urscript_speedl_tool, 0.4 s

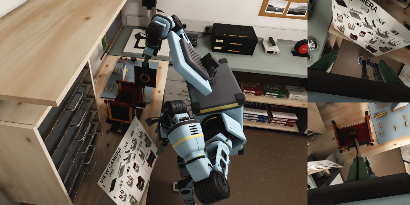R -23 706 1079, -24 97 5, 23 0 97, 3. L 48 822 637, -26 97 -1, -3 0 100, 110. Base. Camera 1175, 2 68 73, 100 -3 0

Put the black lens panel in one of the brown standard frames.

speedl(in_tool([0.036, -0.042, 0.015, 0.00, 0.00, 0.00]), a=5) # right
rq_move(247) # right
speedl(in_tool([0.000, 0.000, 0.000, 0.00, 0.00, 0.00]), a=5) # left
rq_move(0) # left
set_base([0.000, 0.000, 0.000])
